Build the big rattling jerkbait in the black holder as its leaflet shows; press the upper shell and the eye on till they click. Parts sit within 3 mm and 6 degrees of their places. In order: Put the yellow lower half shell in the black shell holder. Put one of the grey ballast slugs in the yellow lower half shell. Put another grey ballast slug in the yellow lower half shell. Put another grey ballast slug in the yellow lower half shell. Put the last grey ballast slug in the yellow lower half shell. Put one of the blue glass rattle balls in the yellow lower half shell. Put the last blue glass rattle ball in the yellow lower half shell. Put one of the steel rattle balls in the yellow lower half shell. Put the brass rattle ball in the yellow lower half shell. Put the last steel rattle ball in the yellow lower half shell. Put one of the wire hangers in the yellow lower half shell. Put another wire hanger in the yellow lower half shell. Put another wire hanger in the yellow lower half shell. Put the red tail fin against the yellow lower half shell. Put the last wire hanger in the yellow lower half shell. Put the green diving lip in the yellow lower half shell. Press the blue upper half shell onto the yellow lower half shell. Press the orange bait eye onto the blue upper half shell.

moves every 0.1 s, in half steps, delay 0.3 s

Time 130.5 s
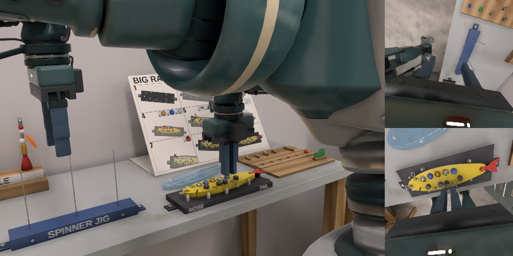C513 R517571432501600500586499550010e588522462 L445537380500600500447500585063e427483306

R497504497
hold
hold
R502504498500496500500
R502510498500494500500
R502512498500494500500
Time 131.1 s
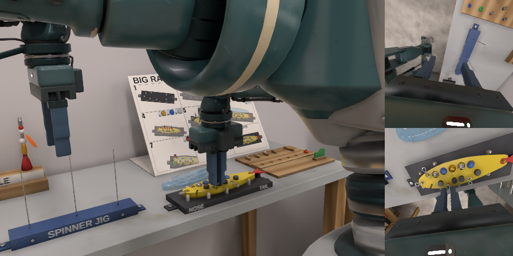C513 R512574428501600499587500549010e579525459 L445537380500600500447500585063e427483306

R502512500500496500500
R502510500
R502508500500500500503
R500506500
hold
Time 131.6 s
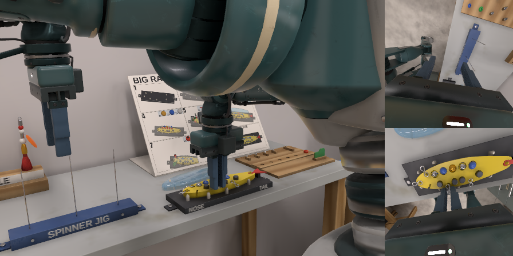C513 R512576427501600499585500552010e579525459 L445537380500600500447500585063e427483306

hold
hold
hold
R500488500
R503474503500498500500
